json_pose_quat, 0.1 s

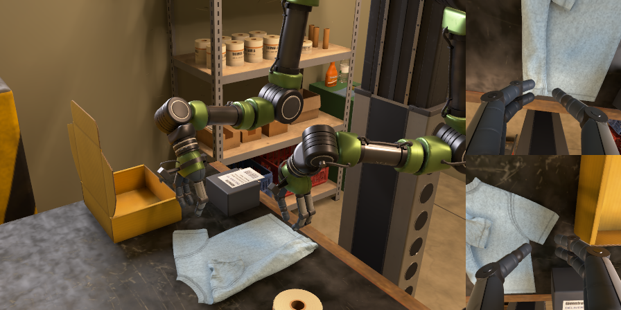R 478 -169 943, 0 0 -100, -1 -100 0, 36, tips 0 -27 146, 12 26 147, -12 26 147. L 312 27 937, 0 1 -100, -1 -100 -1, 26, tips 0 22 145, 12 -21 147, -12 -21 147. Base. Camera 1047 750 1612, -54 -71 -44, -80 61 0
{"right": {"position": [0.478, -0.169, 0.943], "rotation": [0.001, 1.000, -0.004, 0.000], "gripper": 0.036, "thumb": [0.000, -0.027, 0.146], "index": [0.012, 0.026, 0.147], "middle": [-0.012, 0.026, 0.147]}, "left": {"position": [0.312, 0.027, 0.937], "rotation": [0.003, -1.000, 0.005, -0.001], "gripper": 0.026, "thumb": [0.000, 0.022, 0.145], "index": [0.012, -0.021, 0.147], "middle": [-0.012, -0.021, 0.147]}, "base": [0.000, 0.000, 0.000]}

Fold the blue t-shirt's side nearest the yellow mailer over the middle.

{"right": {"position": [0.486, -0.170, 0.930], "rotation": [0.001, 1.000, -0.004, 0.002], "middle": [-0.012, 0.026, 0.146]}, "left": {"position": [0.303, -0.006, 0.929], "rotation": [0.001, -1.000, 0.005, 0.000], "middle": [-0.012, -0.021, 0.146]}}
